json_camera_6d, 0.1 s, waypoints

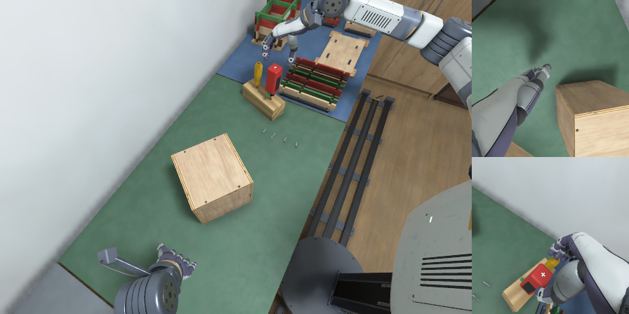R 140 -331 748, -8 59 81, -91 -38 18, 63, tips 15 7 124, 20 86 126, 4 86 126, -12 87 122, -27 88 109. L -116 186 556, 36 -51 78, 37 -69 -62, 29, tips 56 -104 74, 27 -143 97, 4 -153 102, -18 -145 97, -39 -120 88. Base. Camera 773, -3 -47 -88
{"right": {"position": [0.140, -0.331, 0.748], "rotation": [-0.414, 0.716, -0.562, -0.906, -0.382, 0.182], "gripper": 0.063, "thumb": [0.015, 0.007, 0.124], "index": [0.020, 0.086, 0.126], "middle": [0.004, 0.086, 0.126], "ring": [-0.012, 0.087, 0.122], "little": [-0.027, 0.088, 0.109]}, "left": {"position": [-0.116, 0.186, 0.556], "rotation": [-0.858, -0.510, 0.056, 0.370, -0.691, -0.621], "gripper": 0.029, "thumb": [0.056, -0.104, 0.074], "index": [0.027, -0.143, 0.097], "middle": [0.004, -0.153, 0.102], "ring": [-0.018, -0.145, 0.097], "little": [-0.039, -0.120, 0.088]}, "base": [0.000, 0.000, 0.000]}

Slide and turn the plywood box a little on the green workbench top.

{"right": {"position": [0.132, -0.312, 0.733], "rotation": [-0.533, 0.589, -0.607, -0.836, -0.474, 0.275], "gripper": 0.064, "thumb": [0.015, 0.008, 0.125], "index": [0.020, 0.086, 0.126], "middle": [0.004, 0.086, 0.126], "ring": [-0.012, 0.087, 0.122], "little": [-0.027, 0.088, 0.109]}, "left": {"position": [-0.118, 0.179, 0.560], "rotation": [-0.857, -0.512, 0.056, 0.373, -0.692, -0.618], "gripper": 0.030, "thumb": [0.055, -0.104, 0.074], "index": [0.027, -0.143, 0.097], "middle": [0.005, -0.153, 0.102], "ring": [-0.017, -0.145, 0.098], "little": [-0.040, -0.123, 0.085]}, "base": [0.000, 0.000, 0.000]}
